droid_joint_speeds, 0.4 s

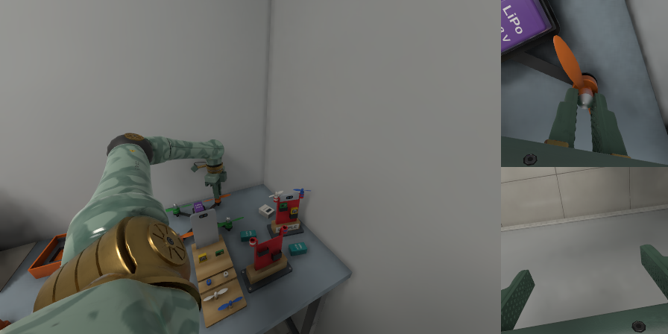R joints 153 80 -139 124 -116 105 -172, 398 -380 137, 0 0 -100, 0 100 0, 110. L joints 42 100 -51 76 129 -85 -42, 339 687 62, 0 0 -100, 68 73 0, 15. Torso joints 238. Base. Head 60 26. Camera 156 79 503, 45 78 -44, 86 -50 0

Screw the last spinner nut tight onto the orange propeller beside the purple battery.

[0.00, 0.00, 0.00, 0.00, 0.00, 0.00, 0.00, 0.00, 0.00, -0.01, 0.01, -0.01, 0.00, -0.02, 0.00, 0.76, 0.000, 0.000, 0.000, 0.000, 0.00, 0.00]
